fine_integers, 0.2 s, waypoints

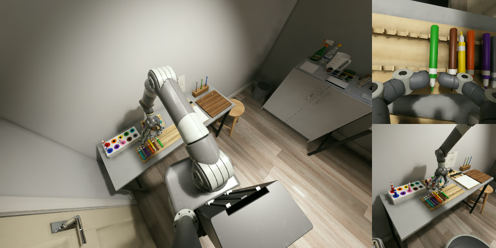R 502 167 812, -50 8 -86, -24 94 22, 10, tips 0 -18 158, 30 125 157, 0 15 161, -30 124 157. Base. Camera 3 129 1703, 48 -21 -85, -40 -92 0
50228,16675,81243,3998,-25937,-2135,993,0,-1782,15816,3034,12479,15672,0,1541,16067,-3034,12437,15698,0,0,0

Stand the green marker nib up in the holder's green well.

51313,17309,79916,4002,-25935,-2130,1006,0,-1714,15830,3034,12405,15721,0,1551,16060,-3034,12445,15689,-107,0,-6
